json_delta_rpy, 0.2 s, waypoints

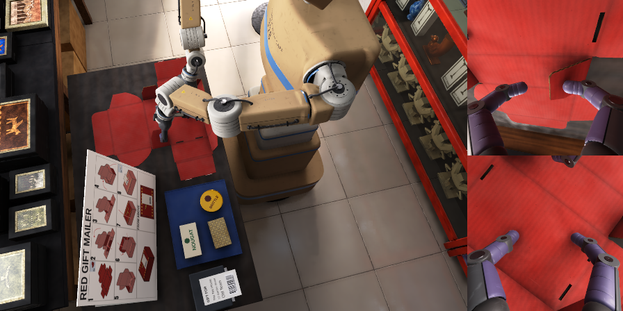R 442 -20 18, 38 28 -88, 61 -79 1, 76, tips 0 -47 146, 0 46 147. L 529 62 34, 26 -16 -95, -1 99 -17, 46, tips 0 32 130, 0 -31 131. Base. Camera 441 700 1191, -13 -38 -92, -97 23 4

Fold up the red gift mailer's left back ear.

{"right": {"position": {"x": -0.5, "y": -0.7, "z": -7.3}, "rotation": {"roll": 0.1, "pitch": 0.7, "yaw": 0.3}, "grip": 0.62, "thumb": {"thumb_x": 0.0, "thumb_y": -0.9, "thumb_z": 0.9}, "index": {"index_x": 0.0, "index_y": 1.0, "index_z": 1.1}}, "left": {"position": {"x": -0.2, "y": -10.1, "z": -12.5}, "rotation": {"roll": 0.0, "pitch": -0.2, "yaw": 0.0}, "grip": 0.36, "thumb": {"thumb_x": 0.0, "thumb_y": -0.9, "thumb_z": -0.2}, "index": {"index_x": 0.0, "index_y": -0.1, "index_z": -0.1}}}
